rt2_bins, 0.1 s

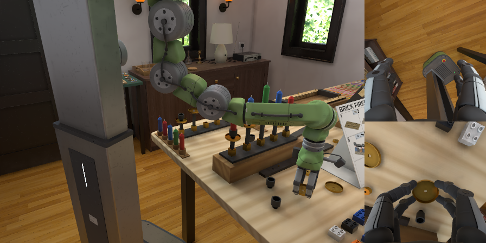R 200 -629 57, 0 0 -100, -100 0 0, 34, tips 20 -24 145, 18 26 146, -18 30 146, -18 -29 146. L 128 462 129, 0 0 -100, 70 -71 0, 126, tips 18 74 147, 18 -74 147, -18 -74 147, -18 74 147. Base. Camera -593 -709 599, 75 53 -40, 57 -82 -2

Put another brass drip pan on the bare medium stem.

0 137 136 147 128 127 137 216 128 128 128 128 128 128 128 128 128 128 128 128 128 128 128 128 128 128 0 128 128 128 128 128 128 128 128 128 128 128 128 128 128 128
